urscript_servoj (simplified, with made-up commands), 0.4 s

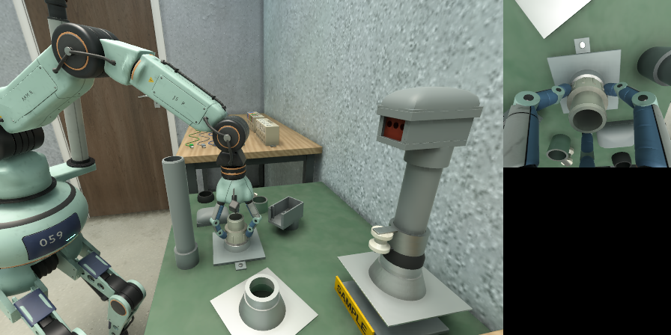R joints -14 44 72 -4 54 -161, 572 148 56, 0 -1 -100, -100 5 0, 56, tips 0 -35 146, 31 18 147, -31 18 146. Torso joints 150. Base. Camera 821 -310 418, -38 86 -35, 92 40 -2
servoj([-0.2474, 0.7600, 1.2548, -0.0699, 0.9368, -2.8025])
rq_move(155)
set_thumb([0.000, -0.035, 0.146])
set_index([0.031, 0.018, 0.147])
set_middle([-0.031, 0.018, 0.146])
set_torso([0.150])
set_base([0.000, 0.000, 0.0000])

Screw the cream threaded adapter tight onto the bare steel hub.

servoj([-0.2474, 0.7574, 1.2594, -0.0701, 0.9334, -2.9239])
rq_move(192)
set_thumb([0.000, -0.002, 0.130])
set_index([-0.010, -0.006, 0.120])
set_middle([0.009, -0.005, 0.121])
